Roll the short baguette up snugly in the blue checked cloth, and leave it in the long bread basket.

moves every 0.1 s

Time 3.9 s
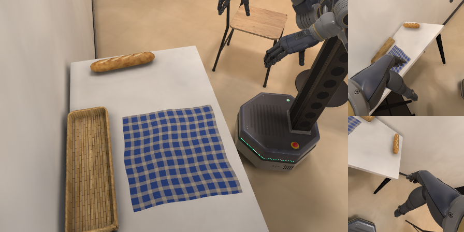C553 R562676525500600500401500512096t515488623i521606624m504606625r487607622l472604602e643679520 L592667438500600500599500488096t515512623i521394624m504394625r487393622l472396602e665674416

R501499501 L501499501
R501497501 L501496501
R501490501e500491500 L501490501e500491500
R501481501e500482500 L501482501e500483501
R502476501e500477500 L502477501e500478500
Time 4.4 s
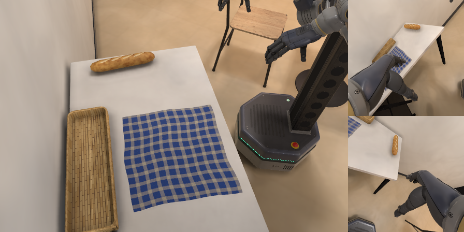C553 R562672525500600500401500512096t515488623i521606624m504606625r487607622l472604602e642674520 L592663438500600500599500488096t515512623i521394624m504394625r487393622l472396602e665669416

R502476501e500478499 L502476501e500477499
R501479501e500479500 L501478501e500479500
R501485501e502484502 L501484501e501486503
Re502492502
hold
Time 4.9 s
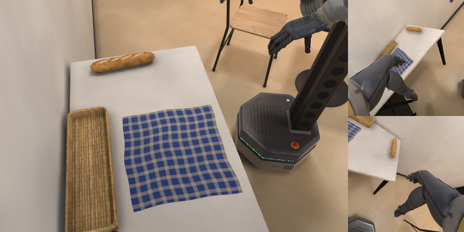C553 R562663525500600500401500512096t515488623i521606624m504606625r487607622l472604602e643665521 L592653438500600500599500488096t515512623i521394624m504394625r487393622l472396602e665660417

hold
L501498501
hold
hold
B503504502
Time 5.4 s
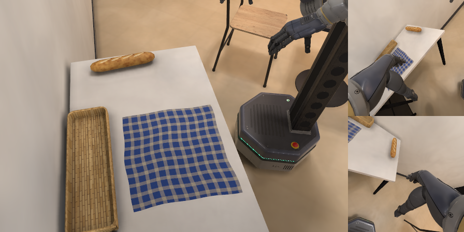C553 R562663525500600500401500512096t515488623i521606624m504606625r487607622l472604602e643665521 L592653438500600500599500488096t515512623i521394624m504394625r487393622l472396602e665660416

B507511506
B512518510
B517525514
B522533517
B525539520
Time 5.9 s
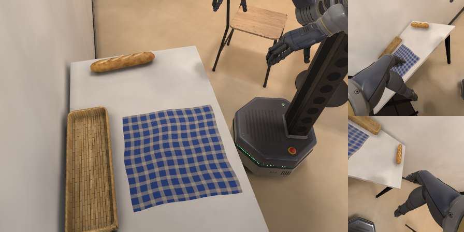C553 R554663510500600500400500508096t515488623i521606624m504606625r487607622l472604602e634665509 L588653425500600500600500492096t515512623i521394624m504394625r487393622l472396602e661660406

B528544523
B531548526
B534552528
B535555530
B536557531
